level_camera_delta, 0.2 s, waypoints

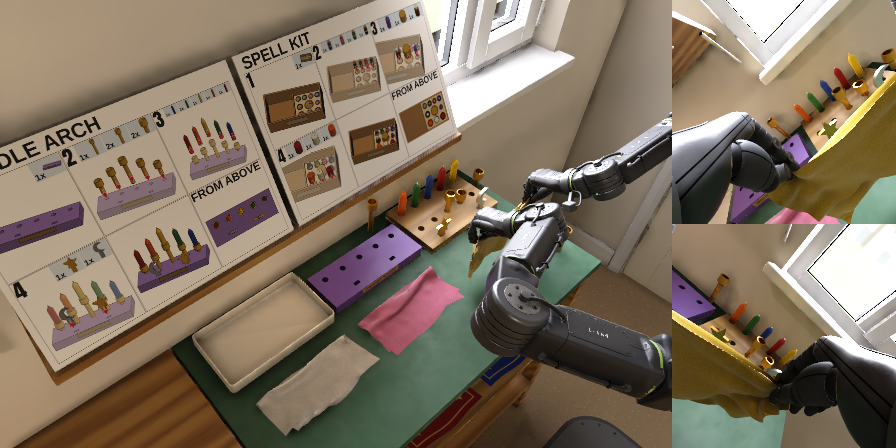R 463 914 963, -15 97 17, -63 -23 74, 0, tips 13 36 105, 19 44 106, 3 42 106, -11 38 102, -23 40 92. L 329 913 847, -15 97 17, 63 23 -74, 0, tips 9 -38 103, 18 -39 104, 2 -44 107, -11 -39 102, -24 -40 91. Base. Camera 1091, 0 72 70, 100 0 0

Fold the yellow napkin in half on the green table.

R494472492503500503501t506546470i496472484m502485491r500500500l499501500 L496472492503500503501t510464474i495522486m503516490r500500500l500500500 B500500500
